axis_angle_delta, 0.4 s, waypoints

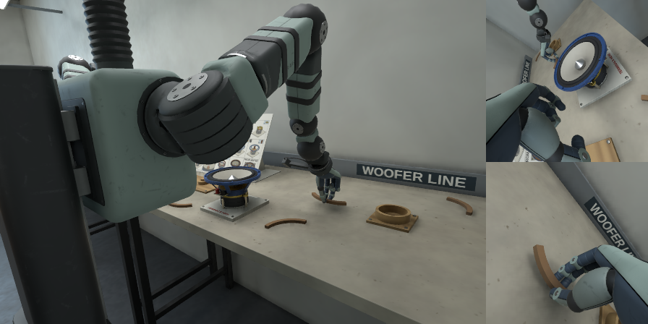R 564 -141 32, 1 0 -100, 100 -7 1, 7, tips 13 28 104, 21 47 106, 6 48 105, -8 34 52. L 412 289 171, 1 0 -100, -34 94 0, 27, tips 13 -12 91, 13 -66 92, 5 -37 62, -9 -34 55. Base. Camera -172 -507 351, 70 67 -23, 68 -73 -7

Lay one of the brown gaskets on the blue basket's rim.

right position: -2.1 2.2 4.5; rotation: -0.01 0.00 1.00 12.2; gripper: 0.0; thumb: 0.2 1.2 -0.4; index: -0.2 -0.7 -0.2; middle: 0.0 -0.6 -0.2; ring: 0.0 0.0 -0.3
left position: 0.0 0.0 0.0; gripper: 2.7; thumb: 0.0 0.0 0.0; index: 0.0 0.0 0.0; middle: 0.0 0.0 0.0; ring: 0.0 0.0 0.0
base: 0.0 0.0 0.0
